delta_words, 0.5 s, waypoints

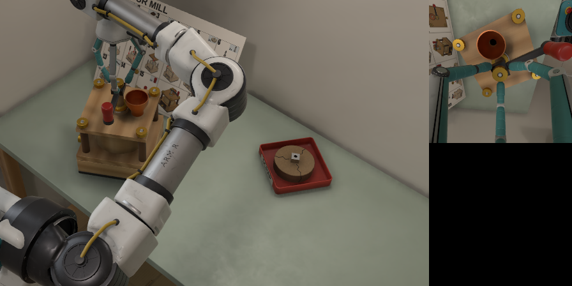R -166 1009 1109, 0 100 0, -88 0 -47, 35, tips 0 -24 200, 21 12 199, -20 12 199. Camera 1272, 5 74 67, 100 -7 0

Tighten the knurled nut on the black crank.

R right 0 ccw 49 close 11t500507500i496498501m504497500
